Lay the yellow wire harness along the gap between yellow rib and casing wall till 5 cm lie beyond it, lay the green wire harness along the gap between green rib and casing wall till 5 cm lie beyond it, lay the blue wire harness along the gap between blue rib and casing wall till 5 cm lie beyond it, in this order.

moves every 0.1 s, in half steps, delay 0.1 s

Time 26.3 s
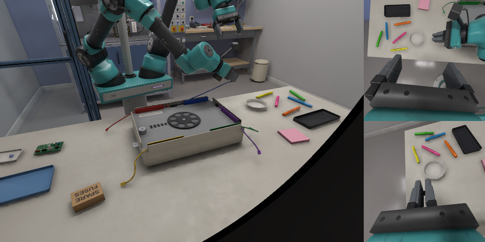C532 R566571453580554528533500406008 L562527484530579447405517472094

R513552495
R512536489
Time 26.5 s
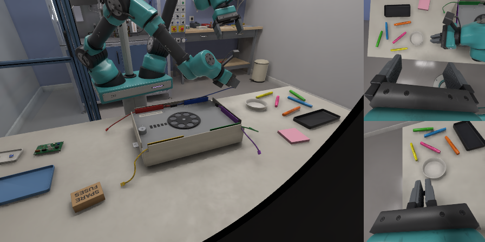C532 R567577453580554528533500406008 L562527484530579447405517472094

R511526486
R506526491
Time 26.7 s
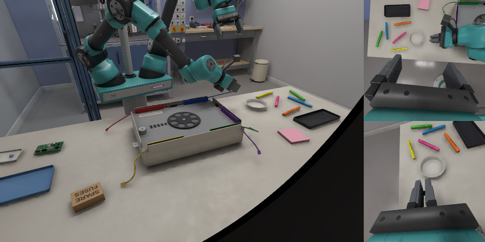C532 R568581452579554528533500405008 L562527484530579447405517472094

R506530499
R505534503
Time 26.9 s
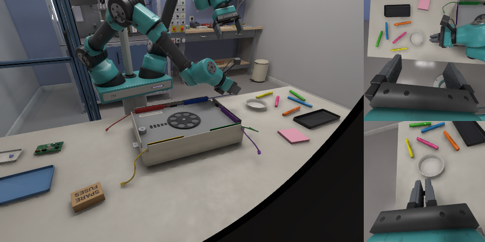C532 R569584451580554528533500405008 L562527484530579447405517472094

R503532506
R501520504
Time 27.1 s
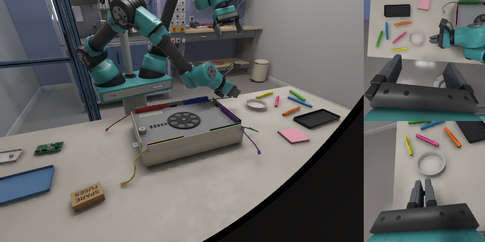C532 R569587451580554528533500405008 L562527484530579447405517472094

hold
hold
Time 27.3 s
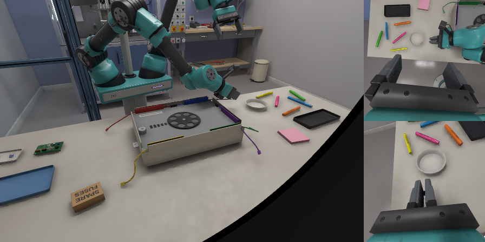C532 R569589451580554528533500405008 L562527484530579447405517472094

hold
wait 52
R504500501500500500518
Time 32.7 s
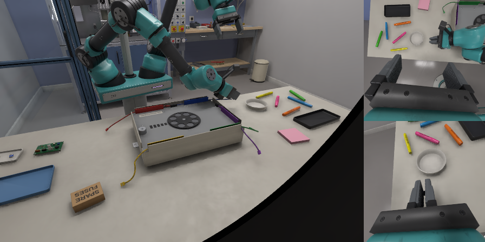C532 R569589451580554527533500405008 L562527484530579447405517472094

hold
hold
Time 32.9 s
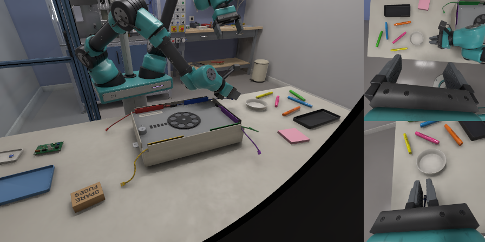C532 R569589451579554527533500405017 L562527484530579447405517472094

R498498500
R498494500
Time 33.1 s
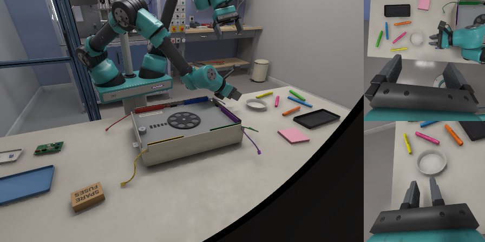C532 R569589451579554527533500405026 L562527484530579447405517472094

R496478499
R489460496
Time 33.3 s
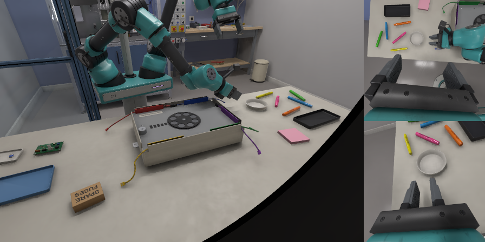C532 R569588452580554527532500405026 L562527484530579447405517472094

R483438495
R475422499500502500500
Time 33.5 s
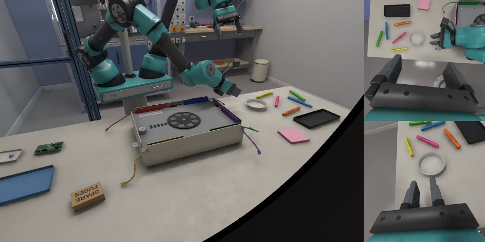C532 R568583451580554527532500405026 L562527484530579447405517472094

R463414509500508500500
R451416520500512500500
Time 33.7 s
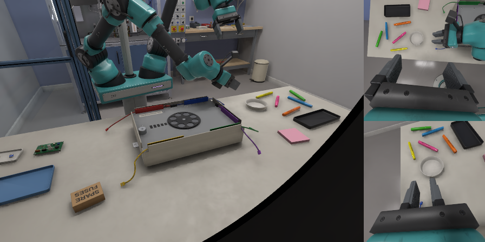C532 R564574451580554526531500405026 L562527484530579447405517472094

R442422527500516500500
R441430530500518500500
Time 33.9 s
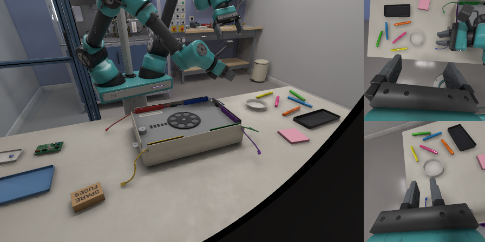C532 R559565453582554522526500403026 L562527484530579447405517472094

R447442531500516500500 L500500500
R454452527500514502500
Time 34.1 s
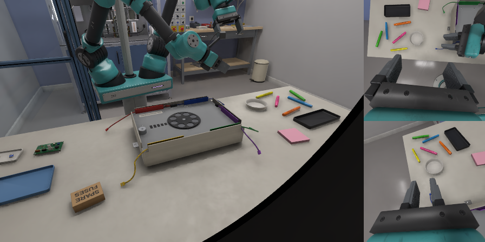C532 R552557457583553516519500402026 L562527484530579447405517472094

R467466521500510502500
R478478512500506500500
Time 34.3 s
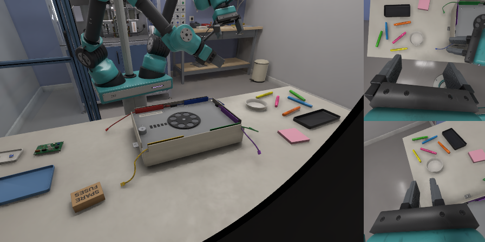C532 R548552460583554512514500401026 L562527484530579447405517472094

R491492504
R498496502
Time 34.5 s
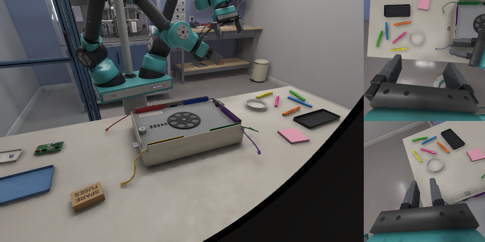C532 R546551460584553511513500401026 L562527484530579447405517472094

hold
hold
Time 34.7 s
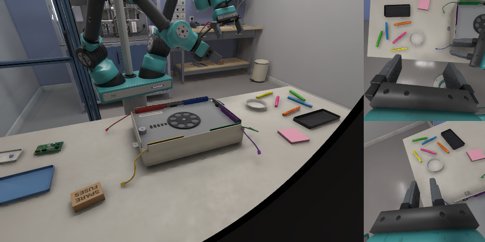C532 R546550461584554511513500401026 L562527484530579447405517472094

hold
hold
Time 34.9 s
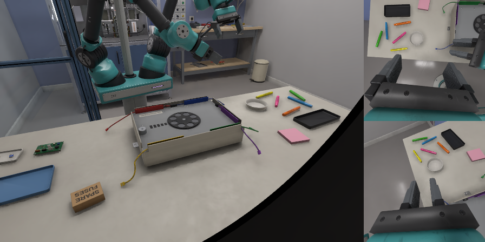C532 R546550461584554511513500401026 L562527484530579447405517472094

hold
hold
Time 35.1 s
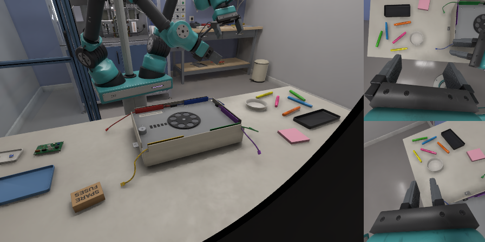C532 R546550461584554511513500401026 L562527484530579447405517472094

hold
hold
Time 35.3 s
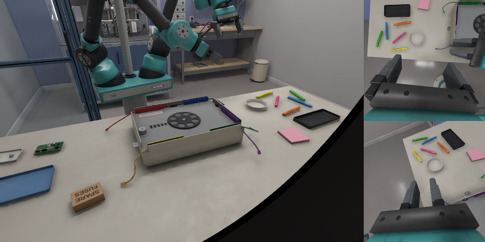C532 R546550461584554511513500401026 L562527484530579447405517472094

done
